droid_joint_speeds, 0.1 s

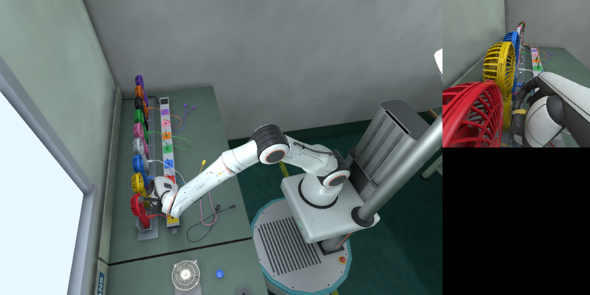R joints 1 45 87 129 -58 -4, 789 -184 60, 51 -15 -84, -24 -97 2, 0, tips 21 56 153, 31 81 158, 9 64 89, -15 62 79, -31 60 72. Torso joints 479. Base. Camera 615 476 1137, -15 -62 -77, -97 25 -1

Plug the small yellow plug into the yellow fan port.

[0.00, 0.00, 0.00, 0.00, 0.00, 0.00, 1.00, 0.000, 0.000, 0.000, 0.000, 0.000, 0.000, 0.000, 0.000, 0.000, 0.000, 0.000, 0.000, 0.000, 0.000, 0.000, 0.000, 0.000, 0.000, 0.00]
